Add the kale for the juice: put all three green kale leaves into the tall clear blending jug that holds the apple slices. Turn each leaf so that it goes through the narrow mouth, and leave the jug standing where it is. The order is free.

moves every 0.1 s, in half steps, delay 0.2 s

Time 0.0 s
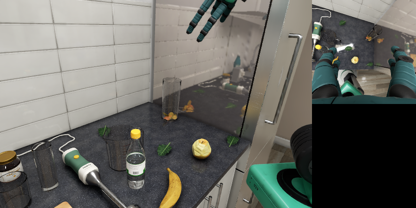C523 R542499403476578558560465572126t518426647i518574647m482574647r482426647e622473335

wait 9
R498502501t500501500i500499500m500499500r500501500
R491506507499502498500t500512500i500488500m500488500r500512500
R480514512498504499500
R465526522497506497500t500511499i500489499m500489499r500511499
R454536529497508497500t500507499i500490499m500490499r500510499
R440548540497508497500t500506500i500489500m500489500r500511500
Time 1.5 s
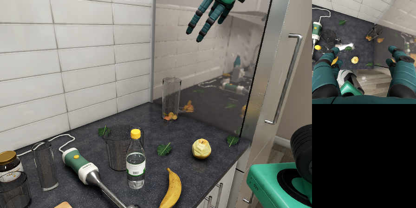C523 R540501404477578558560465572109t518437647i518563647m482563647r482437647e618472337

R429556545498510499500t500505500i500488500m500488500r500512500
R422562549498510501500t500506500i500488499m500488499r500512499
R420564549499510502500t500507500i500488495m500488495r500512495
R422566549499508504500t500508500i500488490m500488490r500512490
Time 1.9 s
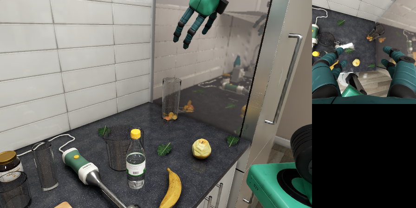C523 R526511413483580557565465568087t518445647i518548646m482548646r482452646e604471343

R424568546500508506500t500508500i500487485m500487485r500513485
R426568546500506506500t500509496i500489488m500489488r500511488
R426570546500506506500t500509492i500489493m500489493r500511493
R428572545500506508500t500510489i500490498m500490498r500510498
